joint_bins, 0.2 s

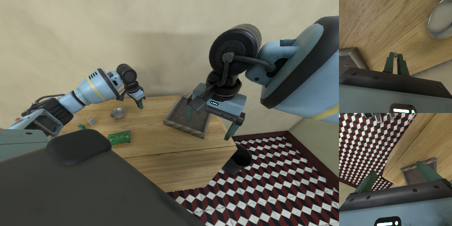R joints 130 2 -84 89 -77 96 -92, 426 69 1045, 0 0 -100, 0 100 0, 110. L joints 67 64 -33 97 71 -95 8, 507 462 881, 13 -3 -99, 20 98 0, 12. Torso joints 404. Camera 183 45 1313, 60 39 -70, 55 -84 0

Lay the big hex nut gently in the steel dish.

128 128 128 128 128 128 128 255 107 154 139 130 145 143 114 0 128
